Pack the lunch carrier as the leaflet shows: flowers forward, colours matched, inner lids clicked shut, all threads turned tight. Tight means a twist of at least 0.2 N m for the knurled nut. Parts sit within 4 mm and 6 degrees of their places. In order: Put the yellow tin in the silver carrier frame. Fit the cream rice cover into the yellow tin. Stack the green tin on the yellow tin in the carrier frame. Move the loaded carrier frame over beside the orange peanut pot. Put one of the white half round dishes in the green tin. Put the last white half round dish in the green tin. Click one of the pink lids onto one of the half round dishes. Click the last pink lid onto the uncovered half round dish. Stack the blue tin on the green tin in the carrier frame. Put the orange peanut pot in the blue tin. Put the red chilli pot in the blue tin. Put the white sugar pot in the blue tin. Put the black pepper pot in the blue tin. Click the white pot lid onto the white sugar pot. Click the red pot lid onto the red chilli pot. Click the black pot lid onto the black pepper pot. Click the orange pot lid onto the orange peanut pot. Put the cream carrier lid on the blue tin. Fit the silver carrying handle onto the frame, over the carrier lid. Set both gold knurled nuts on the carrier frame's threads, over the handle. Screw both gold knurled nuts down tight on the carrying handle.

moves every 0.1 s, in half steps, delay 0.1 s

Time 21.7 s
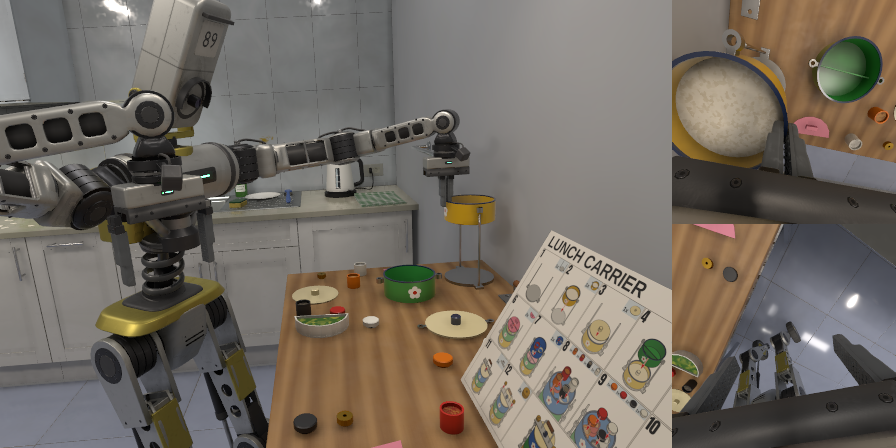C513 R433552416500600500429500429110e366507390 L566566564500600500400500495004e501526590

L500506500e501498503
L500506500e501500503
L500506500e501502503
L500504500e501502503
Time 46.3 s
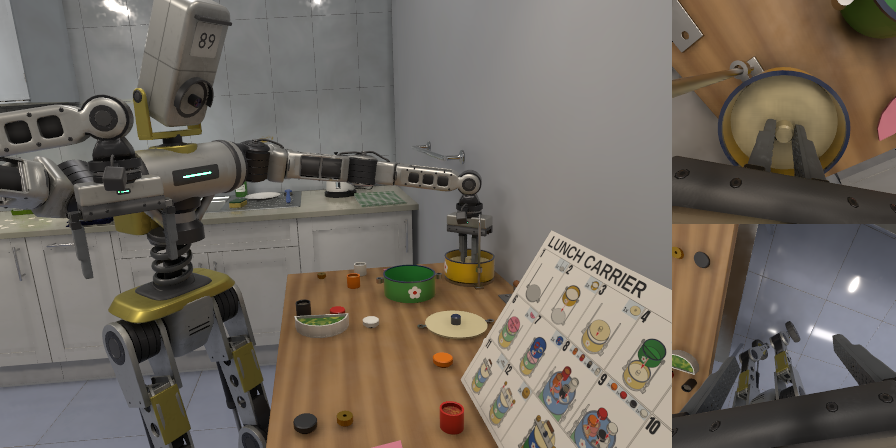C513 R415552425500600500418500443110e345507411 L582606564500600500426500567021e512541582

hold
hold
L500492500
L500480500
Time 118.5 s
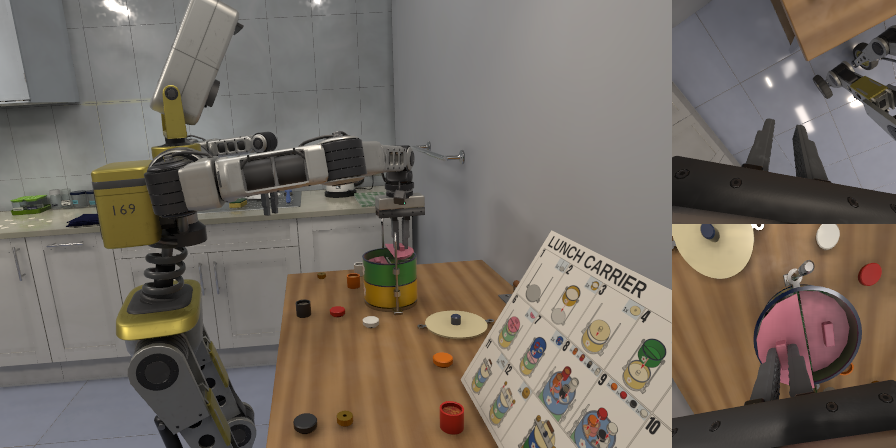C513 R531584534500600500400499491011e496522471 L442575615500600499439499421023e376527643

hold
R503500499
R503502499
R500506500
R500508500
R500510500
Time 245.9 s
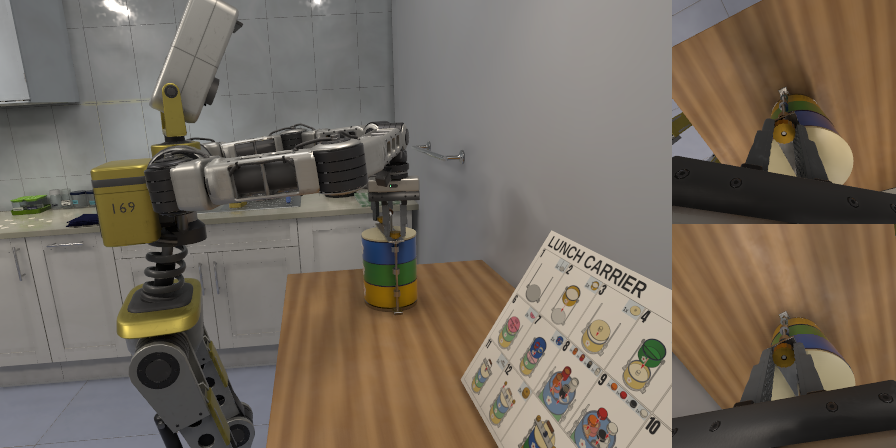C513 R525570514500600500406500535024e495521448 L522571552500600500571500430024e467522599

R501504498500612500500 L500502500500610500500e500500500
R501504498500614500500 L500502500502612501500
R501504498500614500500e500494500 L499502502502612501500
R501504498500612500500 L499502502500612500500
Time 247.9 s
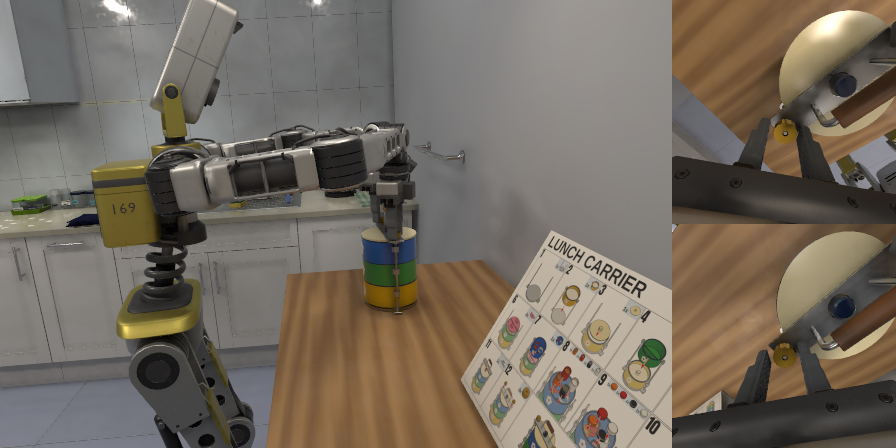C513 R525571513500600500521500598033e495520448 L522571553500600500441500419033e467523599

R500500500500390500500 L500502500500388500500e500496500
R500500500500390500500 L500500500500388500500
R500500500502388501500 L500498500500388500500
R500500500502388501500 L500500500500390500500e501500498
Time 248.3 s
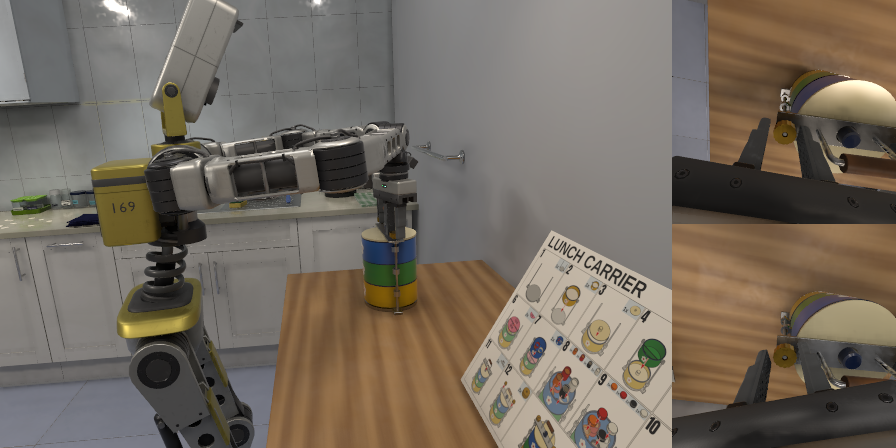C513 R525571513500600500450500587033e495521448 L522571553500600500511500401033e467522599

R500498500500390500500 L500500500498390499500
R500498500501390498500 L500500500498388499500e499494502
R500500500500396500500 L500500500500396500500
R500500500500434500500 L500500500500436500500
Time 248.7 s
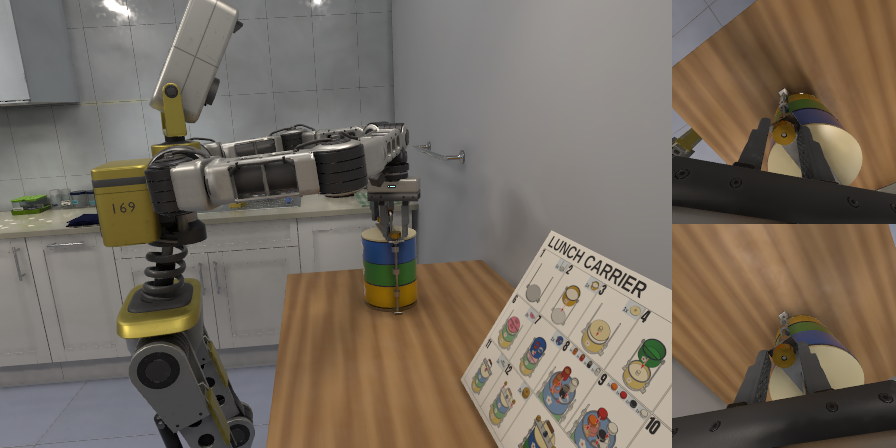C513 R525571513500600500401500513033e495522448 L522571553500600500586500448033e467522599

R500500500500484500481 L500500500500484500482
R500500500500544500500e500494500 L499500502500542500500
R500500500500590500500 L500500500500588500500
R500500500500608500500 L500500500500608500500
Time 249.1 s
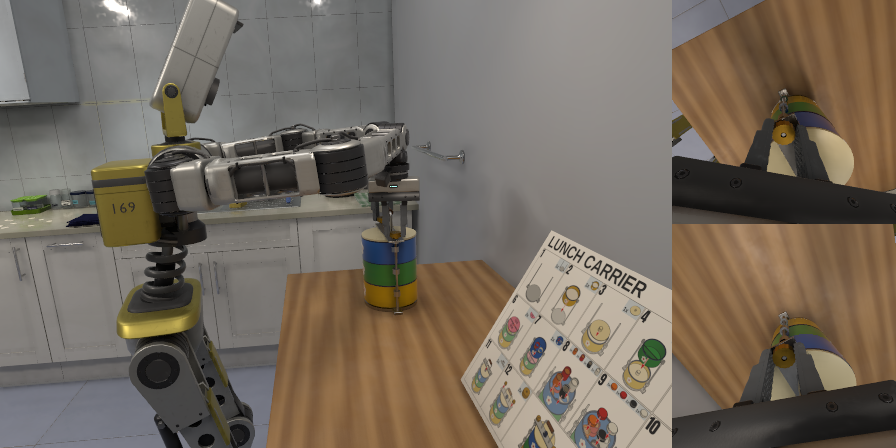C513 R525571513500600500407500536025e495521448 L522571553500600500571500430025e467522599

R500500500500610500500 L500500500500612500500
R500500500500612500500 L499500502500612500500e499496502
R503500499500612500500e498492496 L499500502500612500500
R503500499500612500500 L499500502500612500500
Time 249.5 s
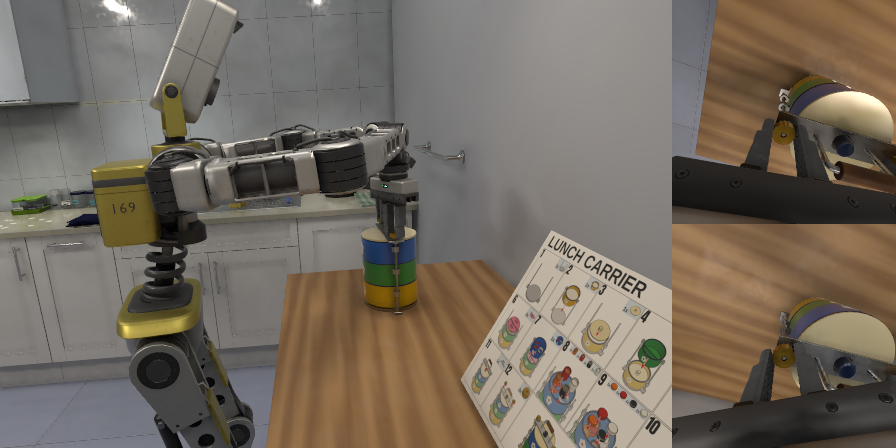C513 R525571514500600500454500589025e495521448 L522571552500600500506500400025e467522599

R503500499500612500500 L499500502502612501500
R501500498500612500500 L498500503502610501500
R501500498500612500500 L498500503500610500500
R501500498500612500500 L500500504501612498500e502498501
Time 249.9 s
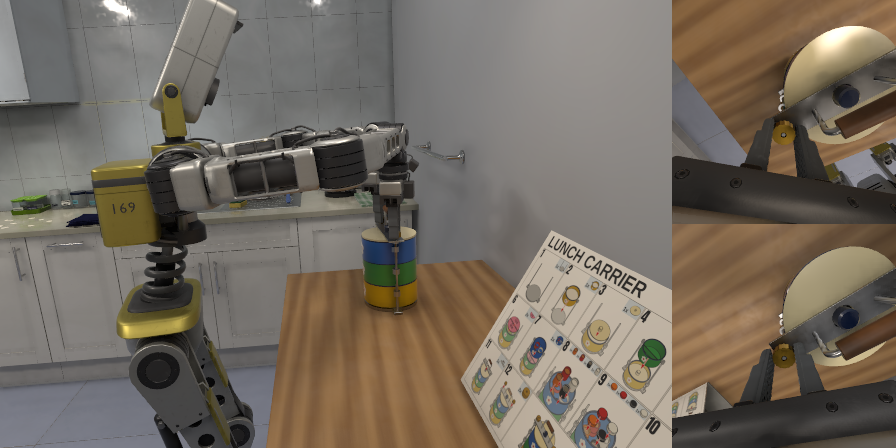C513 R525571514500600500545500589025e495520448 L522571552500600499423500437025e467523599

R502500497500612500500 L500500504503612499500
R502500497500612500500 L500500504503610499500
R502500497500604500500 L501500505501602498500
R502500497500566500500 L501500505501564498500
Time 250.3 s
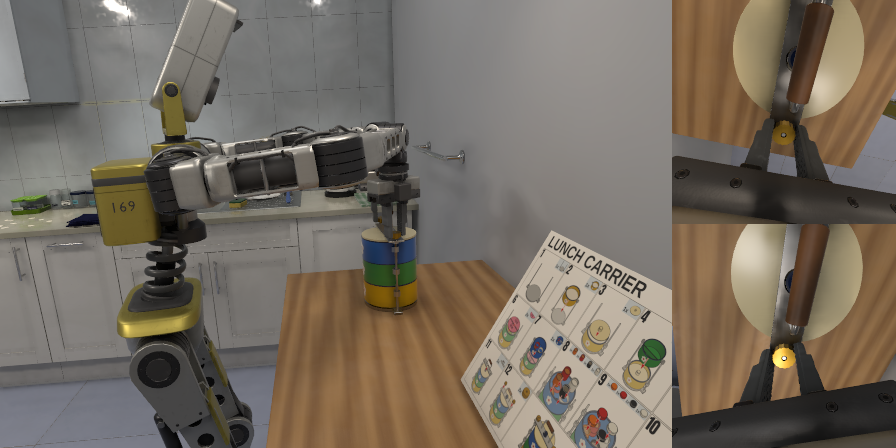C513 R525571514500600501596500528025e495519448 L522571552499600499401500513025e467524598

R500500496498516499510 L501500505501516498510
R500500496498458499508 L501500505501456498508e497492505
R500500500500410500500e501500503 L501500503501410498500
R499500502500392500500 L502500501500392500500
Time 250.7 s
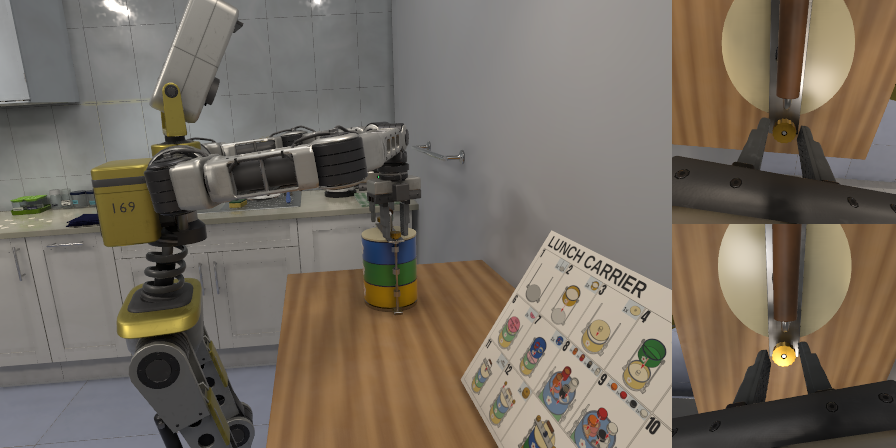C513 R525571513500600500591500541033e495519448 L522571553500600500400500499033e467523599

R499500502500388500500 L501500498500390500500
R500502500500388500500 L500500500500388500500
R500500500500388500500 L500500500500388500500e501492498
R500500500500390500500 L500500500500388500500
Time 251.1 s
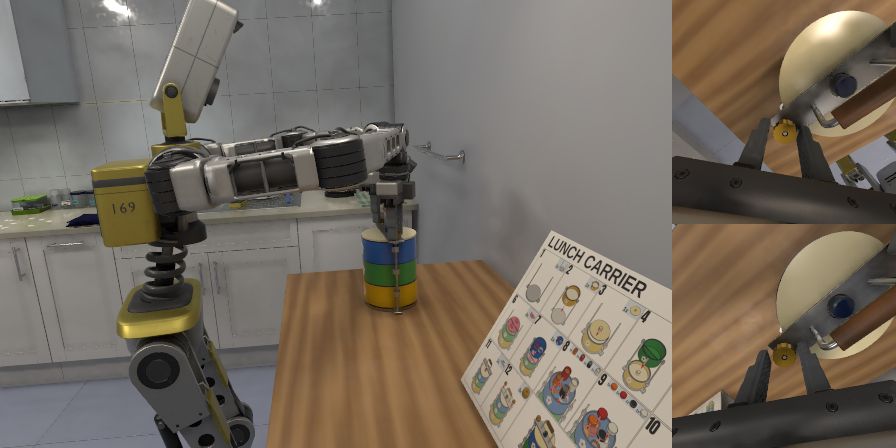C513 R525571513500600500521500598033e495520448 L522571553500600500442500419033e467523599

R500500500500390500500 L500500500500390500500
R500500500500388500500 L500500500499390502500
R500500500500388500500 L500500500498388499500e499496502
R500500500500388500500e500500500 L500500500500388500500
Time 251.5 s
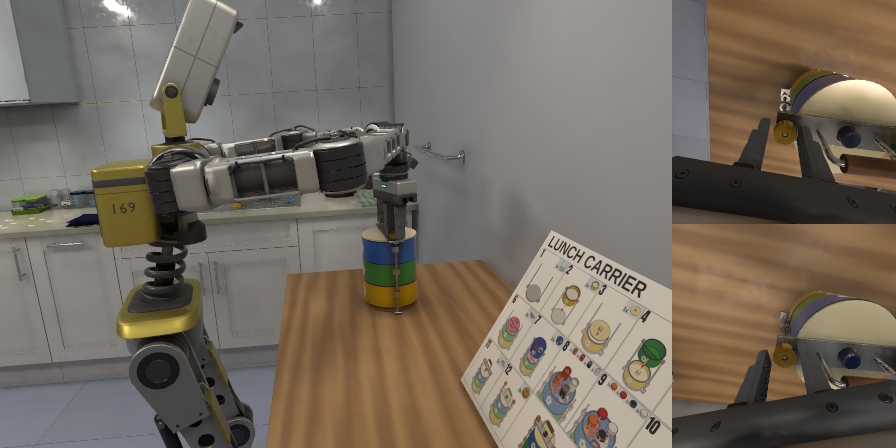C513 R525571513500600500450500587033e495521448 L522571553500600500511500401033e467523598

R500500500500388500500 L499500502500388500500
R500500500500390500500 L500500500500390500500
R500502500500398500500 L500502500500396500500
R500500500500434500500 L500500500500434500500
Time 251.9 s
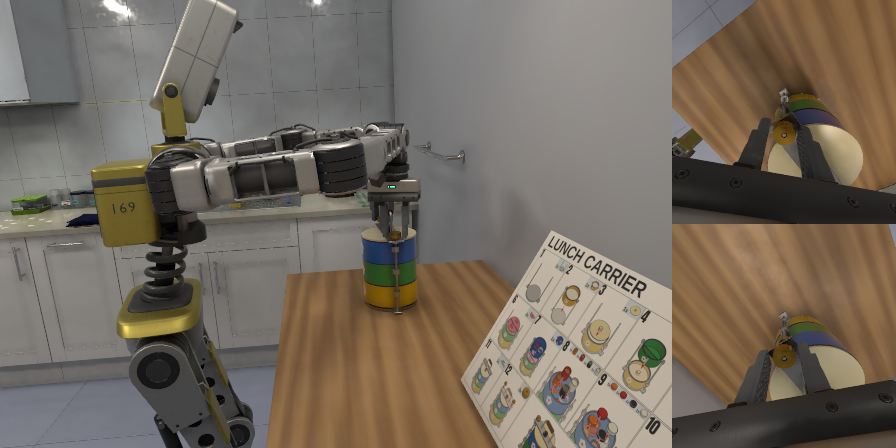C513 R525571513500600500402500522033e495521448 L522571553500600501581500441033e467522599

R500500500500484500482 L500500500500484500482
R500500500500542500500 L500500500500544500500
R500500500500588500500 L500500500500590500500e499500502
R500500500500608500500 L500500500500608500500
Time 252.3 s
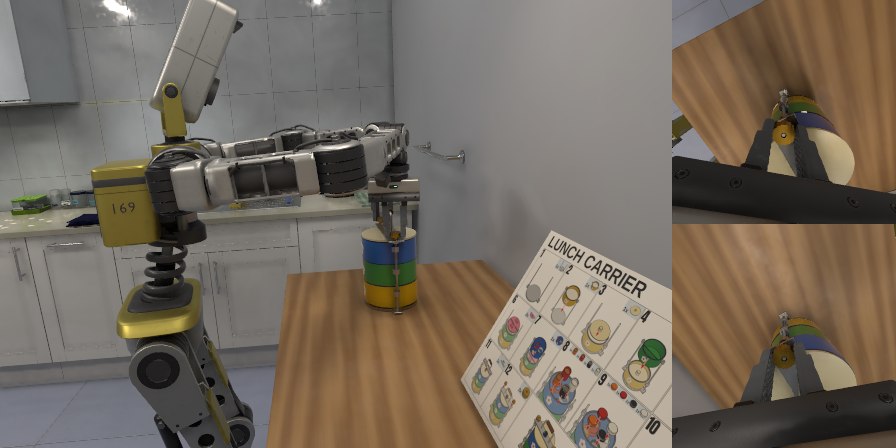C513 R525571513500600500406500535024e495522448 L522571553500600501571500430024e467522598

R500500500500612500500 L500500500500610500500
R502500501500612500500 L498500499500612500500e499498502
R503500499500612500500 L497500501500612500500
R503500499500612500500e498490496 L499500502500612500500
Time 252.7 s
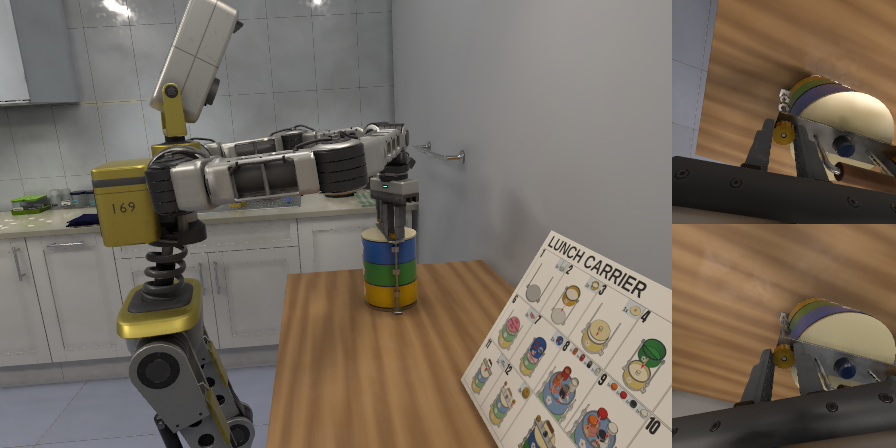C513 R525571514499600500454500589024e495521448 L522571552501600500506500400024e467522598

R503500499500612500500 L499500502502612501500
R503500499500612500500 L498500503502612501500
R503500499500612500500 L498500503502610501500e499498502
R502500497498612499500 L500500504502610501500
